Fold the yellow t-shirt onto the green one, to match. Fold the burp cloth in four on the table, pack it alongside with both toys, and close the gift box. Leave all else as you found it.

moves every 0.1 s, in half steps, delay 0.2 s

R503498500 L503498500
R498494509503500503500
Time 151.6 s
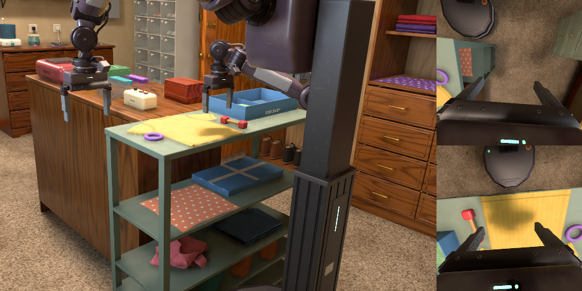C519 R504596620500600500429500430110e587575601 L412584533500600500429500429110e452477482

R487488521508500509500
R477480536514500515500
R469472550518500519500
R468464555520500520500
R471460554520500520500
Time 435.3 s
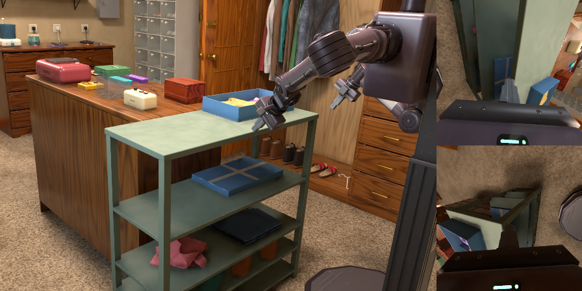C519 R636611707455586525561550439000e691600624 L538610607461574555447433552000e569529497

R503538500e500540503 L503538500e499540502
R503538500e500540503 L503538500e499540502
R502538501e502540504 L503536500e499540502
R502540501e499540502 L503538500e499538502
R503540500e500540500 L503538500e499540502
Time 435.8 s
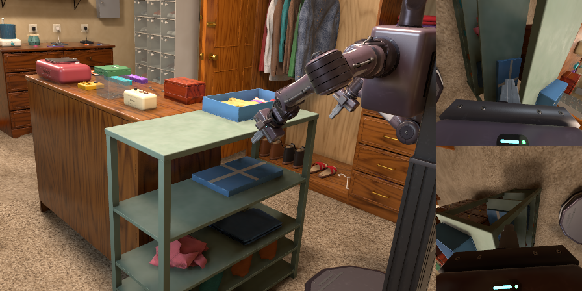C519 R636622707455586525561550439000e691611624 L539622607461574555447433553000e569540497

R503538500e503540503 L503536500e500540500
R503538500e500540500 L503538500e499540502
R503538500e500540500 L503538500e499540502
R503540500e500540500 L500538500e499540502
R503538500e502540504 L502536501e499540502
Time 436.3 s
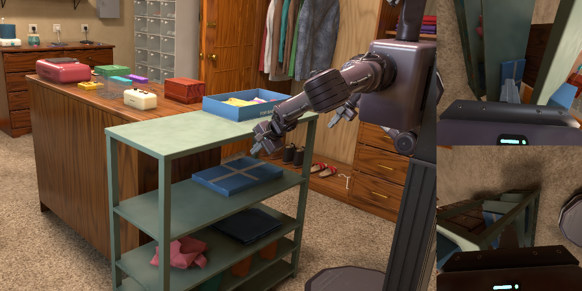C519 R636633707455586525561550439000e691622624 L539633607461574555447433553000e569551497

R503540500e499540502 L503538500e499538502
R503540500e497540500 L503538500e499538502
R503540500e499540502 L503538500e499540502
R503538500e502540504 L503536500e499540502
R500536500e503540505 L503536500e500540500
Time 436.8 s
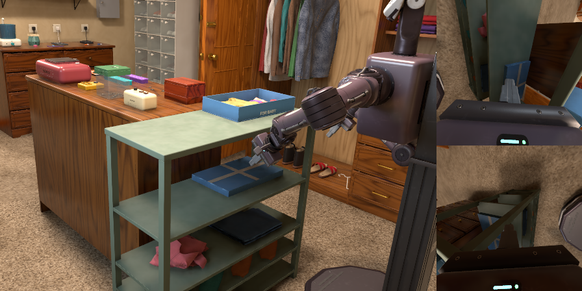C519 R636644707455586525561550439000e691633624 L539644607461574555447433553000e569562497

R500536500e502540504 L503536500e500540500
R503538500e500540500 L503538500e499538502
R503540500e498540499 L503540500e499540502
R503538500e499540502 L500538500e499540502
R503534500e505540507 L500532500e501540498
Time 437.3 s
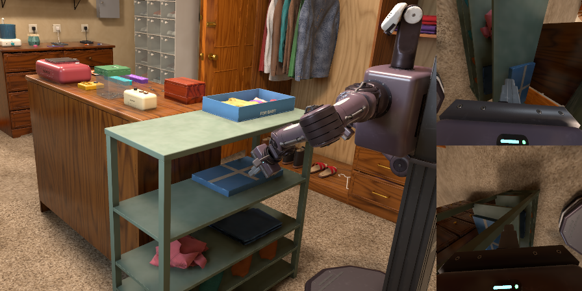C519 R636655707455586525561550439000e691644624 L539655607461574555447433553000e569573497

R503528500e512542513 L503526500e504538498
R503520500e511532512 L503518500e503530497
R502510501e505516507 L503510500e500516500
L503502500
hold
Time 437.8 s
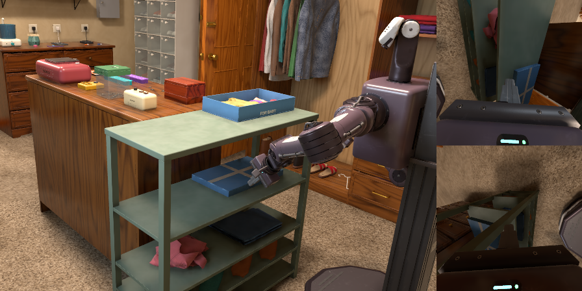C519 R636664707455586525561550439000e693655626 L539663607461574555447433553000e570584497

hold
hold
R491504486501502498500 L500504500
R477506475504504495500 L499508502
R465508464507504495500 L496514502
